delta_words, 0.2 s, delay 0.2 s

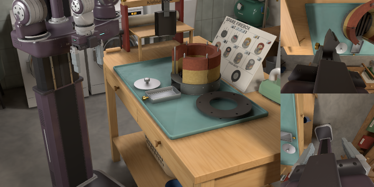R -210 488 1234, 0 100 0, -72 0 -69, 94. L 112 463 1851, 0 100 1, 17 1 -99, 31. Base. Camera 792, -2 45 90, 100 4 0

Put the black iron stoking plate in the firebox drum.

R near 1 tipaway 0 L right 14 up 12 near 74 ccw 38 tipright 1 close 31 B500500500
